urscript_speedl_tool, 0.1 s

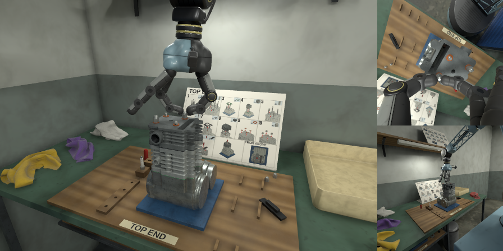R -13 159 520, -8 100 -1, -99 -8 -7, 6, tips 0 -18 158, 30 124 157, 0 12 160, -30 123 158. Base. Camera 442, 0 35 94, 100 1 0

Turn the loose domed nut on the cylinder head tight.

speedl(in_tool([0.005, 0.006, 0.002, 0.00, -0.08, 1.63]), a=5)
rq_move(255)
set_thumb([0.000, 0.022, -0.013])
set_index([0.000, -0.020, 0.021])
set_middle([0.000, -0.030, -0.021])
set_ring([0.000, -0.018, 0.008])
set_base([0.000, 0.000, 0.00])
